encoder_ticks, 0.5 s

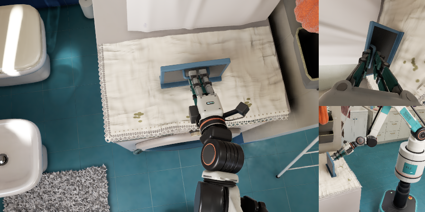R joints 61 48 160 26 33 -121, 447 -636 130, 61 -62 -49, -35 34 -87, 16. Torso joints 179. Camera 396 -378 884, 12 -17 -98, -80 -60 1
2745,2594,3863,2344,2422,677,16,179

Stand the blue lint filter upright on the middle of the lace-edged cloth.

2747,2590,3869,2350,2418,670,50,179
